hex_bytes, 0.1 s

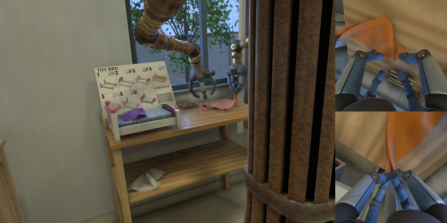R 438 297 1494, 0 100 0, -21 0 98, 0, tips 0 -5 176, 12 -1 180, 0 12 178, -12 1 178. L 208 284 1399, 22 96 18, -7 20 -98, 63, tips 0 41 179, 41 0 179, 0 -41 179, -41 0 179. Base. Camera 1144, -2 26 97, 100 8 0

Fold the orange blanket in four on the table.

800800800800800800FFF80080080080080080080080080080080080085578D89181C81B7D9AE2800800800800800800800800800800800800800800800
